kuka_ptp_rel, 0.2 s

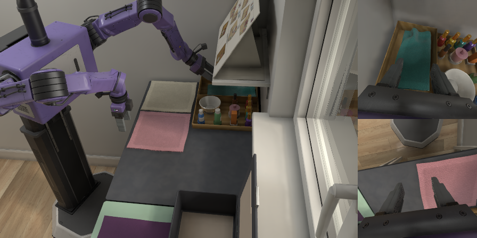R joints 116 0 63 113 -54 -68 99, 309 64 909, 0 -1 -100, -35 94 -1, 60. L joints 120 10 -40 112 -49 58 -154, 479 559 882, 71 27 -65, 35 -94 0, 60. Torso joints 762. Base. Camera 1075 -710 1829, -41 63 -66, 87 49 -7

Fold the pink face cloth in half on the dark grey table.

R: PTP_REL {A1 -3.02, A2 -7.35, A3 0.12, A4 -6.35, A5 -0.38, A6 0.24, A7 1.79}
L: PTP_REL {A1 5.58, A2 -3.39, A3 -1.48, A4 7.93, A5 -3.82, A6 -1.82, A7 1.93}
SET_torso({t1 -1.4})
